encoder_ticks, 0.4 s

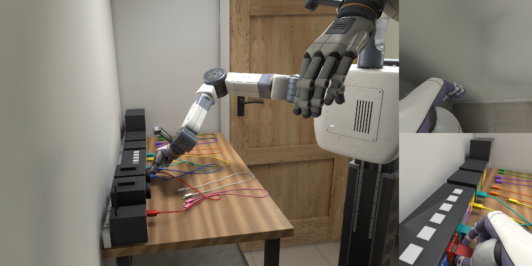R joints 99 74 -128 102 -139 85 -6, 486 -590 40, 49 -29 -82, -50 -87 2, 6, tips 15 33 124, 15 62 125, 7 45 63, -10 43 56, -22 42 51. L joints 112 35 -72 85 77 -98 47, 600 171 433, 0 0 -100, -100 0 0, 96, tips 15 12 123, 21 -106 124, 4 -106 125, -13 -107 122, -28 -104 102. Torso joints 693. Base. Camera 1104 463 551, -61 -74 -29, -77 64 -2
3174,2890,587,3203,464,3018,1975,6,15,33,124,15,62,125,7,45,63,-10,43,56,-22,42,51,3318,2445,1234,3013,2918,932,2582,96,15,12,123,21,-106,124,4,-106,125,-13,-107,122,-28,-104,102,693,0,0,2048

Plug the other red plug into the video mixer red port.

3172,2889,587,3205,461,3017,1979,0,20,62,112,21,34,112,6,45,63,-11,43,56,-21,41,51,3317,2444,1233,3011,2918,933,2581,96,15,12,123,21,-106,124,4,-106,125,-13,-107,122,-28,-104,102,693,0,0,2048
